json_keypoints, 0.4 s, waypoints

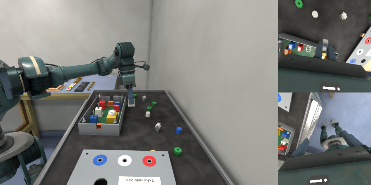R 284 52 1300, 0 0 -100, 0 -100 0, 110. L 359 484 1195, 13 6 -99, 79 -61 7, 14. Base. Camera 778 105 1457, -65 66 -37, 70 71 3
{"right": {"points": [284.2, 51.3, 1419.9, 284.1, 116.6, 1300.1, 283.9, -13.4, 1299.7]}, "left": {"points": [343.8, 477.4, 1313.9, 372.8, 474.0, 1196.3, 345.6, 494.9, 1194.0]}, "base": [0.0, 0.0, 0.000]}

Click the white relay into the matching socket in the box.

{"right": {"points": [283.7, 51.2, 1420.2, 283.8, 116.6, 1300.3, 283.7, -13.4, 1300.0]}, "left": {"points": [260.1, 457.4, 1291.0, 278.5, 456.9, 1171.7, 259.6, 475.1, 1171.6]}, "base": [0.1, 0.1, 0.000]}
